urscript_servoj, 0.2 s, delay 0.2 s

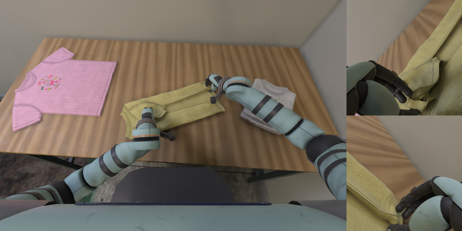R joints 32 39 -42 92 33 -50 51, 549 -166 33, 22 9 -97, 93 30 24, 19, tips 13 23 104, 18 55 105, 3 55 105. L joints 12 19 -50 119 5 -107 96, 379 93 40, 22 8 -97, -96 -17 -23, 20, tips 13 -23 104, 18 -55 105, 4 -55 105. Torso joints 299. Base. Head 0 58. Camera 96 -1 609, 47 0 -88, 0 -100 0
servoj([0.5587, 0.6840, -0.7416, 1.6129, 0.5776, -0.8690, 0.8842]) # right
rq_move(195) # right
set_thumb([0.013, 0.023, 0.104]) # right
set_index([0.018, 0.055, 0.105]) # right
set_middle([0.003, 0.055, 0.105]) # right
servoj([0.2033, 0.3294, -0.8789, 2.0739, 0.0861, -1.8671, 1.6802]) # left
rq_move(193) # left
set_thumb([0.013, -0.023, 0.104]) # left
set_index([0.018, -0.055, 0.105]) # left
set_middle([0.004, -0.055, 0.105]) # left
set_torso([0.299])
set_base([0.000, 0.000, 0.0000])
set_head([-0.0003, 1.0106])

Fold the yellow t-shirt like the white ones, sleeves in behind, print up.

servoj([0.5697, 0.6975, -0.7485, 1.6338, 0.6286, -0.9262, 0.8919]) # right
rq_move(160) # right
set_thumb([0.013, 0.018, 0.104]) # right
set_index([0.018, 0.061, 0.105]) # right
set_middle([0.003, 0.061, 0.105]) # right
servoj([0.2020, 0.3240, -0.8694, 2.0956, 0.1402, -1.9009, 1.6683]) # left
rq_move(161) # left
set_thumb([0.013, -0.018, 0.104]) # left
set_index([0.018, -0.060, 0.105]) # left
set_middle([0.004, -0.060, 0.105]) # left
